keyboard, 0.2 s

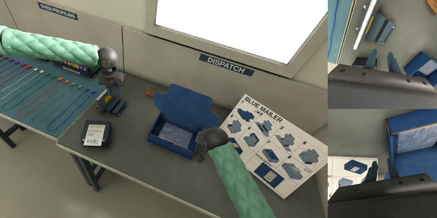R 292 693 429, 19 86 47, -93 0 37, 28. L -170 649 655, 6 100 3, 100 -6 -5, 31. Base. Camera 808, 10 74 66, 99 -13 0

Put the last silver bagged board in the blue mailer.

L> a33 r1 w38 e10 j2
